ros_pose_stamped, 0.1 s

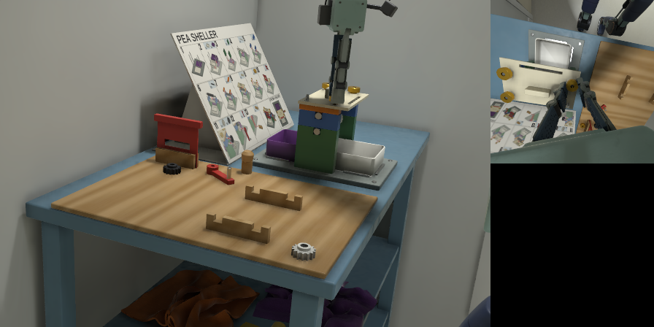R 411 -170 1043, 0 0 -100, -42 91 0, 25. Base. Camera 116 995 1262, 36 -88 -31, -91 -40 6
pose: {position: {x: 0.4111, y: -0.1702, z: 1.0431}, orientation: {x: 0.217, y: -0.976, z: 0.002, w: 0.001}}
gripper: {position: 0.0248}
base: {forward: 0.0000, left: 0.0000, turn_left: 0.000}

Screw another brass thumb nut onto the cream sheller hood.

pose: {position: {x: 0.4101, y: -0.1699, z: 1.0431}, orientation: {x: 0.023, y: -1.000, z: 0.004, w: -0.002}}
gripper: {position: 0.0003}
base: {forward: -0.0001, left: -0.0001, turn_left: 0.000}
